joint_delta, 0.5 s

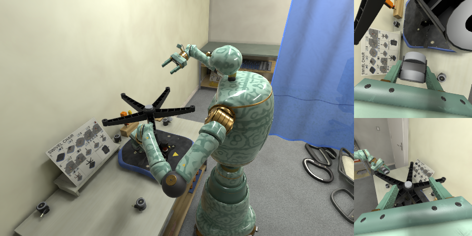R joints 74 60 -37 117 118 -67 -2, 491 -170 1299, 51 78 -37, 86 -43 27, 81. L joints 35 67 -31 124 84 -79 -34, 481 291 1026, 54 -26 -80, -80 12 -59, 57. Torso joints 369. Base. Camera -70 916 1745, 35 -74 -57, -92 -40 -5

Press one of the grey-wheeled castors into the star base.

R500500500500501500500500 L719510493442937358705490 B500500500
